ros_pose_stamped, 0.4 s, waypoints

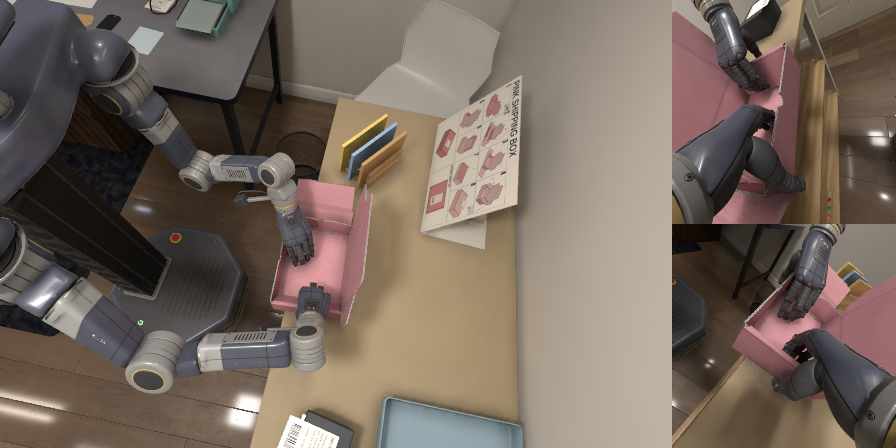R 568 -114 809, 1 0 -100, -13 99 0, 39, tips 15 28 124, 21 82 125, 4 82 125, -12 77 122, -28 68 110. L 481 58 800, -2 5 -100, -55 83 5, 96, tips 16 8 123, 21 -106 124, 4 -107 125, -13 -107 122, -28 -104 102. Base. Camera 612 -302 1753, -2 42 -91, 98 19 7
right_pose: {position: {x: 0.5682, y: -0.1137, z: 0.8091}, orientation: {x: -0.064, y: 0.998, z: -0.001, w: 0.003}}
right_gripper: {position: 0.0385}
right_thumb: {thumb_x: 0.0151, thumb_y: 0.0285, thumb_z: 0.1243}
right_index: {index_x: 0.0208, index_y: 0.0818, index_z: 0.1254}
right_middle: {middle_x: 0.0036, middle_y: 0.0821, middle_z: 0.1249}
right_ring: {ring_x: -0.0124, ring_y: 0.0774, ring_z: 0.1216}
right_little: {little_x: -0.0282, little_y: 0.0683, little_z: 0.1096}
left_pose: {position: {x: 0.4814, y: 0.0582, z: 0.7999}, orientation: {x: -0.287, y: 0.957, z: 0.027, w: 0.000}}
left_gripper: {position: 0.0960}
left_thumb: {thumb_x: 0.0156, thumb_y: 0.0082, thumb_z: 0.1228}
left_index: {index_x: 0.0215, index_y: -0.1059, index_z: 0.1242}
left_middle: {middle_x: 0.0040, middle_y: -0.1065, middle_z: 0.1251}
left_ring: {ring_x: -0.0129, ring_y: -0.1068, ring_z: 0.1216}
left_little: {little_x: -0.0281, little_y: -0.1044, little_z: 0.1022}
base: {forward: 0.0000, left: 0.0000, turn_left: 0.000}

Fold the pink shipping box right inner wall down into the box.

right_pose: {position: {x: 0.5676, y: -0.1155, z: 0.8098}, orientation: {x: -0.061, y: 0.998, z: -0.002, w: 0.000}}
right_gripper: {position: 0.0327}
right_thumb: {thumb_x: 0.0151, thumb_y: 0.0347, thumb_z: 0.1243}
right_index: {index_x: 0.0209, index_y: 0.0805, index_z: 0.1254}
right_middle: {middle_x: 0.0037, middle_y: 0.0823, middle_z: 0.1250}
right_ring: {ring_x: -0.0124, ring_y: 0.0770, ring_z: 0.1216}
right_little: {little_x: -0.0280, little_y: 0.0671, little_z: 0.1095}
left_pose: {position: {x: 0.4770, y: 0.0594, z: 0.7881}, orientation: {x: -0.281, y: 0.958, z: 0.052, w: -0.016}}
left_thumb: {thumb_x: 0.0151, thumb_y: 0.0080, thumb_z: 0.1229}
left_index: {index_x: 0.0215, index_y: -0.1059, index_z: 0.1244}
left_middle: {middle_x: 0.0052, middle_y: -0.0995, middle_z: 0.1282}
left_ring: {ring_x: -0.0128, ring_y: -0.1067, ring_z: 0.1216}
base: {forward: -0.0001, left: 0.0000, turn_left: 0.000}
